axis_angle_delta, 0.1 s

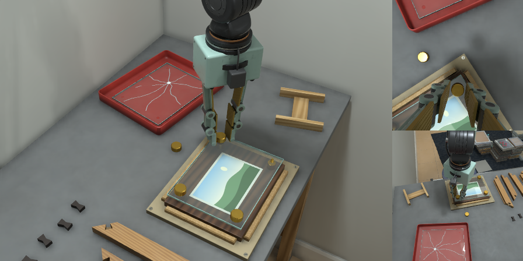R 784 -221 77, 0 0 -100, -65 -76 0, 32. Camera 456 507 808, 35 -65 -68, -87 -49 2

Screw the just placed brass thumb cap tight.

position: 0.0 0.0 0.0; rotation: 0.00 0.00 1.00 4.2; gripper: 0.0
